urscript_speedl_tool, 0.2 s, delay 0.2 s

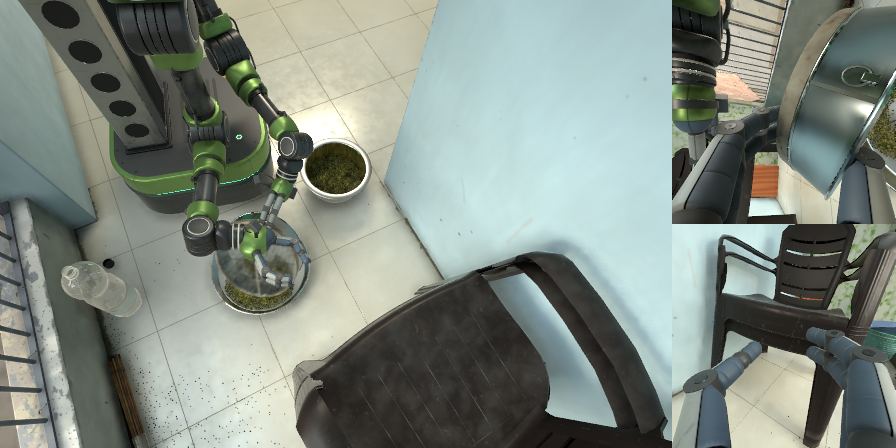R -54 872 279, 81 -4 -58, -57 -23 -79, 49, tips 0 -34 146, 12 33 146, -12 33 146. L -148 1002 440, -33 15 -93, -6 98 18, 16, tips 0 26 142, 12 -6 147, -12 -8 147. Camera 1290, 4 91 41, 100 -4 0

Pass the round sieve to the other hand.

speedl(in_tool([0.043, 0.005, -0.002, 0.08, 0.06, 0.15]), a=5) # right
rq_move(156) # right
set_thumb([0.000, 0.000, 0.000]) # right
set_index([0.000, 0.000, 0.000]) # right
set_middle([0.000, 0.000, 0.000]) # right
speedl(in_tool([-0.143, -0.095, -0.059, 0.13, -0.47, -0.63]), a=5) # left
rq_move(253) # left
set_thumb([0.000, 0.000, 0.000]) # left
set_index([0.000, 0.000, 0.000]) # left
set_middle([0.000, 0.000, 0.000]) # left
